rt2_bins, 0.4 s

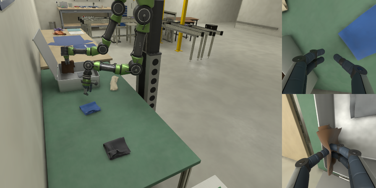R 531 -544 141, -5 -45 -89, 9 88 -46, 0, tips 0 -8 142, 12 9 145, -12 10 145. L 471 75 97, -7 -33 -94, 57 76 -31, 23, tips 0 20 146, 12 -19 147, -12 -19 147. Base. Camera 689 1330 817, -42 -75 -51, -88 47 4

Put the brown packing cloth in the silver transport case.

0 129 138 115 128 128 128 255 128 128 128 128 128 128 128 128 128 128 128 128 128 128 128 210 128 128 128 128 128 128 128 128 128 128 128 128
